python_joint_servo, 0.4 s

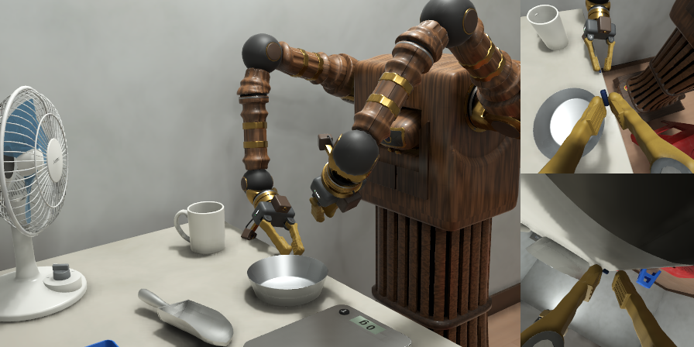R joints 115 0 11 107 -77 50 166, 448 8 12, 18 87 -46, -95 4 -31, 17. L joints 133 6 -4 87 41 -73 60, 479 157 147, -22 -68 -70, -97 10 22, 6. Torso joints 241. Camera 1210 1068 567, -52 -80 -28, -83 56 -4
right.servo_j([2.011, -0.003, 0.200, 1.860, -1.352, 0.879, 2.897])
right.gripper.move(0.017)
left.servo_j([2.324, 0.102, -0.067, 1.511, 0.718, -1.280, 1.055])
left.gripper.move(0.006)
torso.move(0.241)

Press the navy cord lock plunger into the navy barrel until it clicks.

right.servo_j([2.004, -0.005, 0.206, 1.858, -1.346, 0.882, 2.893])
right.gripper.move(0.000)
left.gripper.move(0.000)
